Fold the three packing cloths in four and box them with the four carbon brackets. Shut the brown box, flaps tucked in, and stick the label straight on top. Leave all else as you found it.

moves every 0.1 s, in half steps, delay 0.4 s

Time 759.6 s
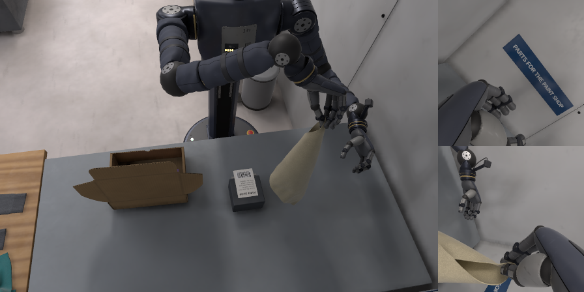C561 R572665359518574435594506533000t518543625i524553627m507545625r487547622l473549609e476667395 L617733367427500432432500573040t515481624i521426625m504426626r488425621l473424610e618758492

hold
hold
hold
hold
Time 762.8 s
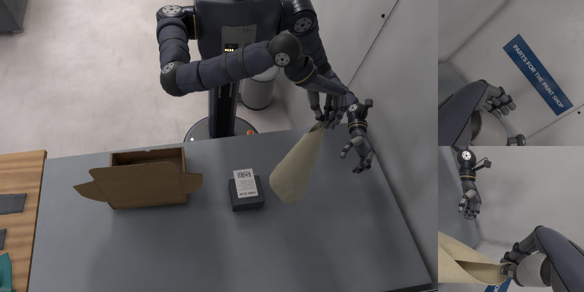C561 R572665359518574435594506533000t518543625i524553627m507545625r487547622l473549609e476667395 L617733367427500432432500573040t515481624i521426625m504426626r488425621l473424610e618758492

hold
hold
hold
hold
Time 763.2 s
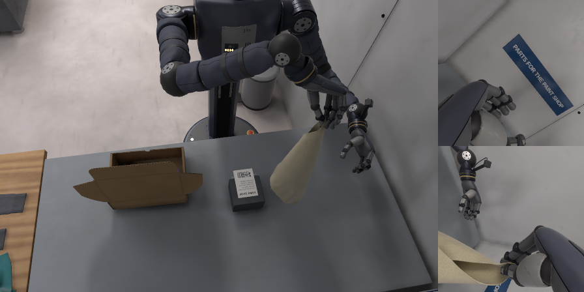C561 R572665359518574435594506533000t518543625i524553627m507545625r487547622l473549609e476667395 L617733367427500432432500573040t515481624i521426625m504426626r488425621l473424610e618758492

hold
hold
hold
hold
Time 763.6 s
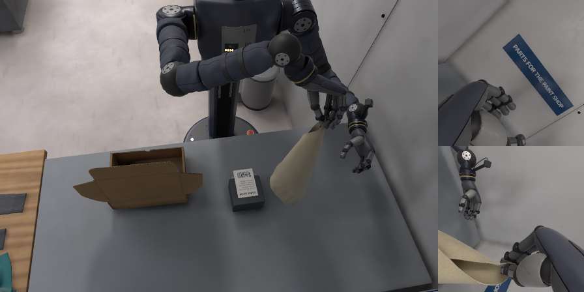C561 R572665359518574435594506533000t518543625i524553627m507545625r487547622l473549609e476667395 L617733367427500432432500573040t515481624i521426625m504426626r488425621l473424610e618758492

hold
hold
hold
hold
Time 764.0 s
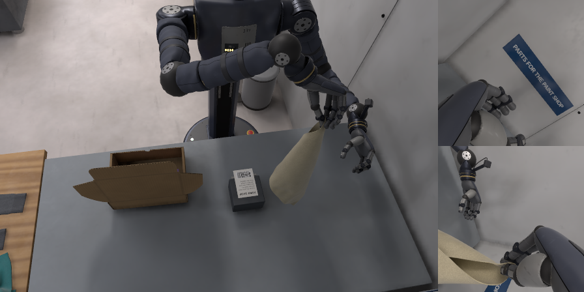C561 R572665359518574435594506533000t518543625i524553627m507545625r487547622l473549609e476667395 L617733367427500432432500573040t515481624i521426625m504426626r488425621l473424610e618758492

hold
hold
hold
hold
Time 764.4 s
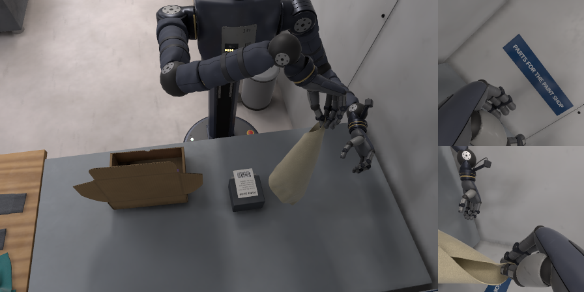C561 R572665359518574435594506533000t518543625i524553627m507545625r487547622l473549609e476667395 L617733367427500432432500573040t515481624i521426625m504426626r488425621l473424610e618758492

hold
hold
hold
hold
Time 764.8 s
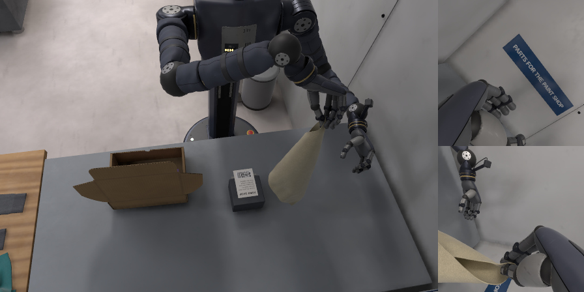C561 R572665359518574435594506533000t518543625i524553627m507545625r487547622l473549609e476667395 L617733367427500432432500573040t515481624i521426625m504426626r488425621l473424610e618758492

hold
hold
R502500501 L496498503t500496500i500503500m500504500r500503500l500502500
R503500499498502499500 L494496504i500502500m500502500r500504500l500504500
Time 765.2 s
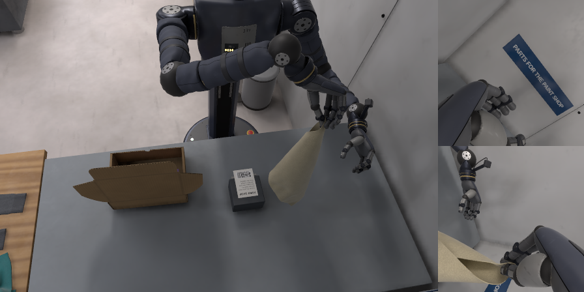C561 R572665359518574435594506533000t518543625i524553627m507545625r487547622l473549609e476667395 L617733367427500432432500573040t515481624i521426625m504426626r488425621l473424610e618758492

R504498500498506499500 L490494506t501487498i500506499m500504499
R505498498500508500500 L489494508t500498500i500501500m500502500
R508498497500510500500 L486492511500502500500t500491498i500505499m500504499
R510500498500512500500 L483490512t499504501i500500501m500500501
R510500498500512500500 L481490511500502500500m500499500
R508500497500510500500 L481490511
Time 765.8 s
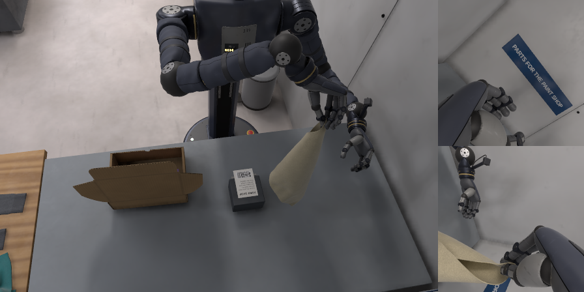C561 R573665359517574434595506531000t518543625i524554627m507545625r487547622l473549609e477666395 L615732367427500432432500573032t515476624i521429625m504429625r488429621l473427610e618759492

R508498497500510500500 L481492511500502500500
R510498498498512499500 L480490510
R510500498498512499500 L480492508500502500500
R510500498500512500500 L481490506
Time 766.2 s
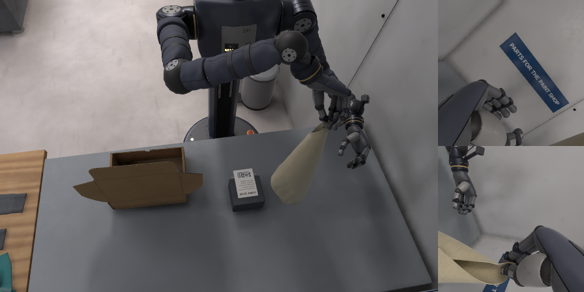C561 R574665359512574434597506525000t518543625i524554627m507545625r487547622l473549609e479665396 L613730370426500433433500574026t515472624i521431625m504431625r488429621l473428610e617759494

R511500496500512500500e514484507 L479492506500502500500
R511498496500512500500e511478510 L478492505
R508498497500510500500e509478509 L477492502500502500500
R508498497500510500500e511480510 L477492502
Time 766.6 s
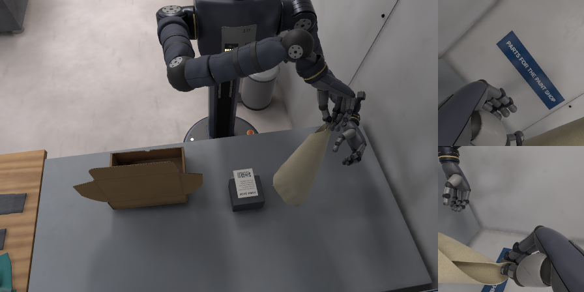C561 R576665358507574433598506517000t518543625i524554627m507545625r487547622l473549609e482663397 L608728372425500434434500575031t515476624i521430626m504430625r488429621l473428610e615760495

R510500498500512500500e513480511 L478492500
R510500498500512500500e513480511 L479494498500502500500
R510498498500512500500e512480512 L479492498
R510500498500510500500e512480512 L478494500
